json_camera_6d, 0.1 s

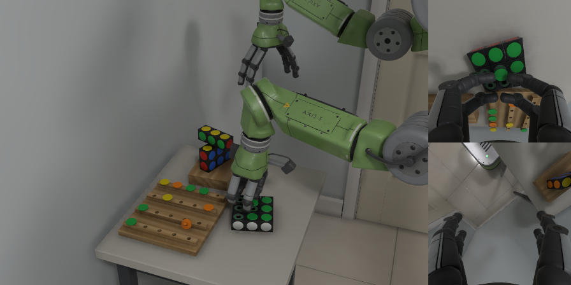R 144 -173 1345, 2 85 52, -87 27 -40, 126, tips 18 -74 147, 18 74 147, -18 74 147, -18 -74 147. L 67 128 1126, -10 82 56, -38 49 -78, 16, tips 18 18 131, 18 -15 131, -18 -9 129, -18 9 128. Base. Camera 1518, -2 -85 -52
{"right": {"position": [0.144, -0.173, 1.345], "rotation": [0.484, 0.446, -0.753, -0.875, 0.266, -0.405], "gripper": 0.126, "thumb": [0.018, -0.074, 0.147], "index": [0.018, 0.074, 0.147], "middle": [-0.018, 0.074, 0.147], "ring": [-0.018, -0.074, 0.147]}, "left": {"position": [0.067, 0.128, 1.126], "rotation": [0.917, 0.296, -0.266, -0.385, 0.489, -0.783], "gripper": 0.016, "thumb": [0.018, 0.018, 0.131], "index": [0.018, -0.015, 0.131], "middle": [-0.018, -0.009, 0.129], "ring": [-0.018, 0.009, 0.128]}, "base": [0.000, 0.000, 0.000]}

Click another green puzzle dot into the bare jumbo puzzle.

{"right": {"position": [0.144, -0.173, 1.345], "rotation": [0.484, 0.446, -0.753, -0.875, 0.266, -0.405], "gripper": 0.126, "thumb": [0.018, -0.074, 0.147], "index": [0.018, 0.074, 0.147], "middle": [-0.018, 0.074, 0.147], "ring": [-0.018, -0.074, 0.147]}, "left": {"position": [0.067, 0.135, 1.131], "rotation": [0.917, 0.297, -0.265, -0.385, 0.489, -0.783], "gripper": 0.001, "thumb": [0.018, 0.014, 0.129], "index": [0.017, -0.009, 0.129], "middle": [-0.018, -0.009, 0.129], "ring": [-0.018, 0.009, 0.129]}, "base": [0.000, 0.000, 0.000]}
